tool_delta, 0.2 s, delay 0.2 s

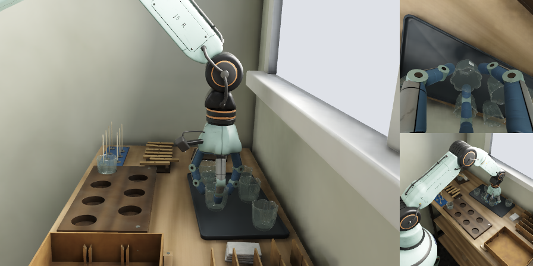R 49 345 817, 0 100 0, -5 0 100, 44, tips 0 -31 147, 26 16 147, -25 15 147. Base. Camera 390, 1 26 97, 100 -4 0

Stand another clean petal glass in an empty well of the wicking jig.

R500500497500500500482t500511496i485492494m514492493
